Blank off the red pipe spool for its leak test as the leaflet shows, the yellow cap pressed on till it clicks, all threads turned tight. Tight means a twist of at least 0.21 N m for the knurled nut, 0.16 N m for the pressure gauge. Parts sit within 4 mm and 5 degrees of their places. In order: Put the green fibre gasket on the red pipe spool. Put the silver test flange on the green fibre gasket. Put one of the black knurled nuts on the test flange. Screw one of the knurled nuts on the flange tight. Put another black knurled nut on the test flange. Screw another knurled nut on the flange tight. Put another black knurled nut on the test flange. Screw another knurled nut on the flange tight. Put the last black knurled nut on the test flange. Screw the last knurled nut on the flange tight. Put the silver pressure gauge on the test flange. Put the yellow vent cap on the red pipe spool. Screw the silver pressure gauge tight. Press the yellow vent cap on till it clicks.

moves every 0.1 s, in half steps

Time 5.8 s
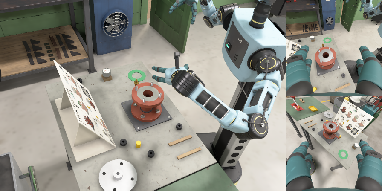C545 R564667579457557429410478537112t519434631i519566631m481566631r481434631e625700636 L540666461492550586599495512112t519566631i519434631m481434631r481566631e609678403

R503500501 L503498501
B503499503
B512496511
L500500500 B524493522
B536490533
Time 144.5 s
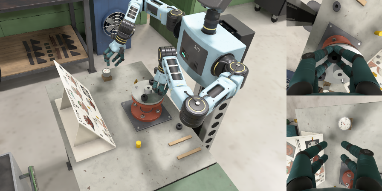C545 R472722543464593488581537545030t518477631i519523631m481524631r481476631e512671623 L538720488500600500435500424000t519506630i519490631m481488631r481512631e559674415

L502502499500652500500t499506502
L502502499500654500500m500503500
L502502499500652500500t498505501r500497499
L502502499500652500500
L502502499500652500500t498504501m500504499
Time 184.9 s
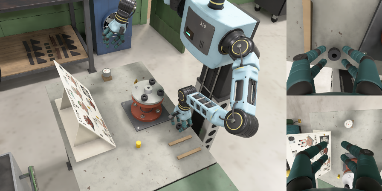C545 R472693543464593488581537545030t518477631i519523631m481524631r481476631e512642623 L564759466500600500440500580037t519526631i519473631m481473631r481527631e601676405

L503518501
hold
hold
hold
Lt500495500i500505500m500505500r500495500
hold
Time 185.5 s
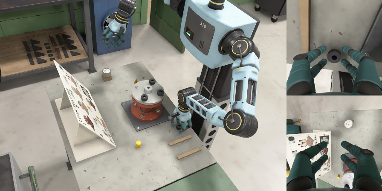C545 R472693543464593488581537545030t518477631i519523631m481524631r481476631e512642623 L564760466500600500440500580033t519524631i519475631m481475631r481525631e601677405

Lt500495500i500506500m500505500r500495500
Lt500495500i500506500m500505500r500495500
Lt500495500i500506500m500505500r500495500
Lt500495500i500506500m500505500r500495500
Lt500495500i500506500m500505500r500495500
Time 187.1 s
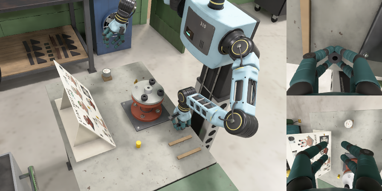C545 R472693543464593488581537545030t518477631i519523631m481524631r481476631e512642623 L564759466500600500440500580000t519507629i519493630m481490631r481511631e601676405

L503454501
L503444501
L501442502t499495498i500511495m500513494r500486494
L503448501t499493497i500513494m500514493r500485493
L501458502i500514493m500516492r500483492
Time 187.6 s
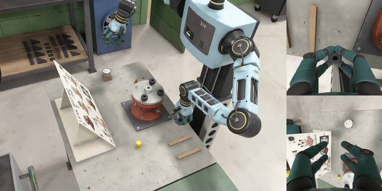C545 R472693543464593488581537545030t518477631i519523631m481524631r481476631e512642623 L565749466500600500440500580000t519507629i519494630m481490630r481511631e602673403

L502474499
Lt499493497
hold
hold
L487486501500492500500
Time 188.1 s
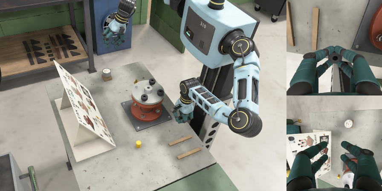C545 R472693542464593488581537545030t518477631i519523631m481524631r481476631e512642623 L564746466500600500440500580000t519507629i519494630m481490630r481511631e602672402

L469472500500482500500
L448446499500464500500e466488498
L434428496500446500500
L432412500500426500500
L437408504500410500500
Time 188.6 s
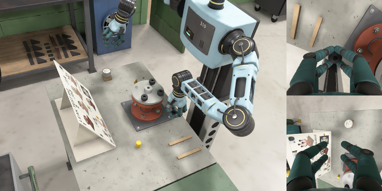C545 R472693542464593488581537545030t518477631i519523631m481524631r481476631e512642623 L553733466500600500417500556000t519507629i519494630m481490630r481511631e596670402

L444408511501398502500
L451414516503392505500
L445424522506390513500
L438434526508390521500
L431444533514392527500
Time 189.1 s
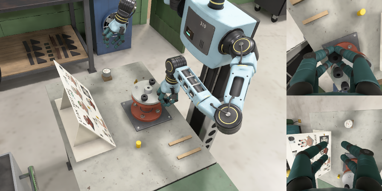C545 R472693543464593488581537545030t518477631i519523631m481524631r481476631e512642623 L542718469494600501400494492000t519507629i519494630m481490630r481511631e588671405

L429452537519394531500
L429460541526396535500e472524524
L429466548532398532500
L426474555532398518500
L423482561528400497500
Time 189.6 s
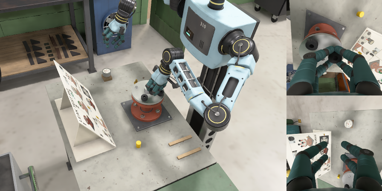C545 R472693543464593488581537545030t518477631i519523631m481524631r481476631e512642623 L527710478472596505435485426000t519507629i519494630m481490630r481511631e580677412

L420492568522402475500e390504584
L419500575513408459500e375480595
L424510582505414455500e375458602
L434520583500424458500e394462607
L455532568498444473500e432478584
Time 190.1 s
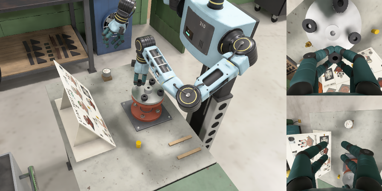C545 R472693543464593488581537545030t518477631i519523631m481524631r481476631e512642623 L511711493494600502492501400000t519507629i519494630m481490630r481511631e557674431

L478538544499466487500
L494532520
L501520506500494500500
hold
hold
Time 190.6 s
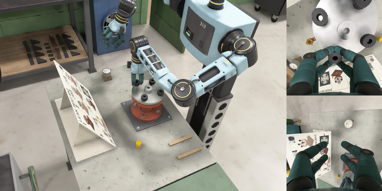C545 R472693542464593488581537545030t518477631i519523631m481524631r481476631e512642623 L508717499500600500507500400000t519507629i519494630m481490630r481511631e553674438

L502500499
hold
hold
hold
hold
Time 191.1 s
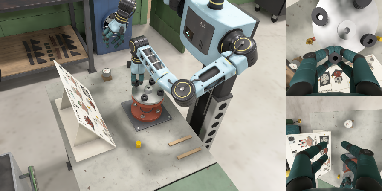C545 R472693543464593488581537545030t518477631i519523631m481524631r481476631e512642623 L508717499500600500507500400000t519507629i519494630m481490630r481511631e553674438

hold
L503498498
L505498497
hold
hold
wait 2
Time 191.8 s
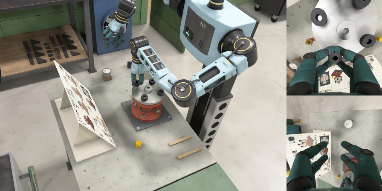C545 R472693543464593488581537545030t518477631i519523631m481524631r481476631e512642623 L508717498500600500507500400000t519507629i519494630m481490630r481511631e553674438

L502500499500498500500
L503500501500490500500
L503502501500480500500
L504502500501470502500
L504502500501468502500
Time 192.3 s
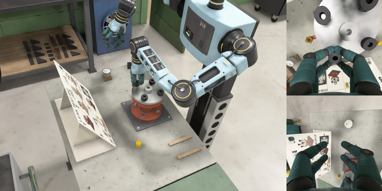C545 R472693543464593488581537545030t518477631i519523631m481524631r481476631e512642623 L508717498500600500518500402000t519507629i519494630m481490630r481511631e554675438

L504504500500476500500
L502506499
L502510499
L502510499
L504510500
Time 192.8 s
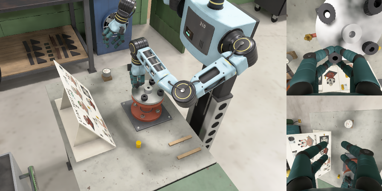C545 R472693543464593488581537545030t518477631i519523631m481524631r481476631e512642623 L508719499501600500526500403000t519507629i519494630m481490630r481511631e554676439

L503510498
L503510498501500502500
L503510498
hold
L502498499
hold
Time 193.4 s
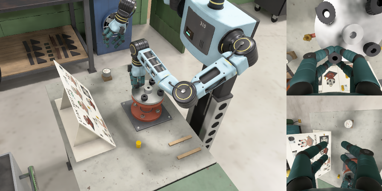C545 R472693543464593488581537545030t518477631i519523631m481524631r481476631e512642623 L508720498500600500526500403000t519506629i519494630m481490630r481511630e555677439

hold
hold
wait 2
L503500498500522500500
L503500498500548500500i500512494m500513494r500486494
L503500498500590500500t499495497i500511494m500512494r500487494
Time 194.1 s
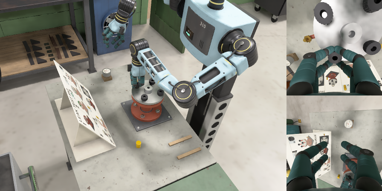C545 R472693543464593488581537545030t518477631i519523631m481524631r481476631e512642623 L508720498500600500517500401000t519506629i519494630m481490630r481511630e554676438

L503500498500622500500t499496498i500510495m500512495
L503500498500644500500m500511495r500488495
L502500499500652500500t499495498i500511494m500512494r500487494
L501500497500654500500i500512494m500514494r500485494
L501498497500656500500
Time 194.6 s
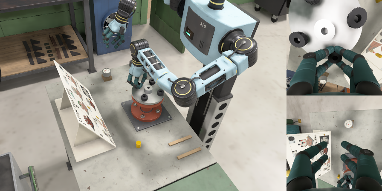C545 R472693543464593488581537545030t518477631i519523631m481524631r481476631e512642623 L508720498500600500438500422000t519506629i519494630m481490630r481511630e552670435

L501498497500656500500
L500500500500656500500
L500500500498656501500m500513494r500487494
L500500500498656501500t499496498i500511495m500512495
L500498500498656501500i500510495m500511495r500489495
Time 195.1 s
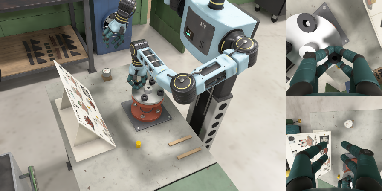C545 R472693542464593488581537545030t518477631i519523631m481524631r481476631e512642623 L508721498500600500405500530000t519506629i519493630m481490630r481510630e550663434

L501498502500656500500
L501500502500656500500
L503498501501656502500i500510495
L503498501501658502500
L504498502501658502500
